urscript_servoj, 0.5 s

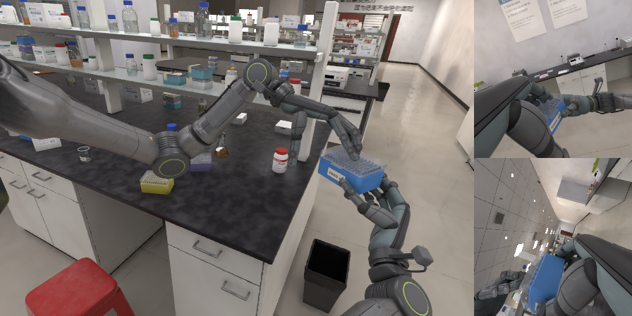R joints 53 -1 34 125 -52 -10, 829 78 360, -15 91 39, 99 16 1, 80, tips 17 8 148, 24 105 149, 4 106 149, -15 99 145, -33 101 130. L joints 47 21 94 57 -84 1, 750 130 403, 7 -45 -89, -78 53 -33, 114, tips 18 13 147, 25 -123 149, 5 -126 149, -15 -127 145, -33 -123 122. Torso joints 852. Camera 388 -292 669, 31 83 -47, 95 -32 4
servoj([0.9228, -0.0119, 0.5907, 2.1844, -0.9115, -0.1787]) # right
rq_move(76) # right
set_thumb([0.017, 0.008, 0.148]) # right
set_index([0.024, 0.105, 0.149]) # right
set_middle([0.004, 0.106, 0.149]) # right
set_ring([-0.015, 0.099, 0.145]) # right
set_little([-0.033, 0.101, 0.130]) # right
servoj([0.8280, 0.3634, 1.6418, 0.9979, -1.4633, 0.0203]) # left
rq_move(0) # left
set_thumb([0.018, 0.013, 0.147]) # left
set_index([0.025, -0.123, 0.149]) # left
set_middle([0.005, -0.126, 0.149]) # left
set_ring([-0.015, -0.127, 0.145]) # left
set_little([-0.033, -0.123, 0.122]) # left
set_torso([0.852])

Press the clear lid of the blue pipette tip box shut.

servoj([0.9229, -0.0135, 0.5939, 2.1858, -0.9102, -0.1774]) # right
rq_move(110) # right
set_thumb([0.021, 0.041, 0.145]) # right
set_index([0.024, 0.086, 0.148]) # right
set_middle([0.005, 0.094, 0.148]) # right
servoj([0.8459, 0.3634, 1.6642, 0.9387, -1.4955, 0.1319]) # left
set_thumb([0.018, 0.013, 0.148]) # left
set_index([0.025, -0.125, 0.149]) # left
set_middle([0.005, -0.124, 0.149]) # left
set_ring([-0.015, -0.123, 0.146]) # left
set_little([-0.034, -0.123, 0.122]) # left
